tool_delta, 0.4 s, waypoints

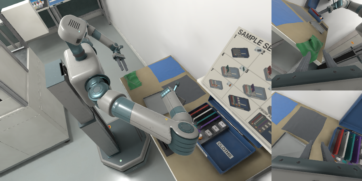R 139 969 645, 36 87 35, 70 0 -72, 38. L -292 1024 1104, 34 42 -84, -45 -71 -54, 54. Base. Camera 1078, -14 77 63, 98 18 0

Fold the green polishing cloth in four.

R500500500 L500487484493507474500
